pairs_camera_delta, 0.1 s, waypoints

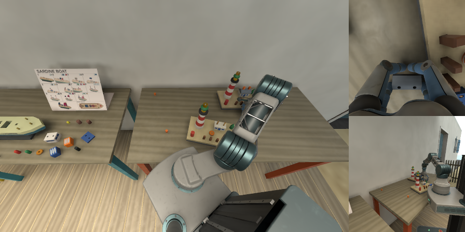R 528 -13 914, 4 59 81, 87 -42 26, 63, tips 0 -16 157, 16 0 158, 0 66 158, -66 0 158. Base. Head -35 54. Camera 755, 0 -58 -81

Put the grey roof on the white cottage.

position x=-2 y=-3 z=-6 rotation rx=-0.3 ry=+0.2 rz=+0.4 grip=-14 thumb thumb_x=+0 thumb_y=+0 thumb_z=+1 index index_x=+1 index_y=+0 index_z=+0 middle middle_x=+0 middle_y=-13 middle_z=+0 ring ring_x=+13 ring_y=+0 ring_z=+0 | base forward=+0 left=+0 turn_left=+0.0 | head pan=+0.2 tilt=+0.0
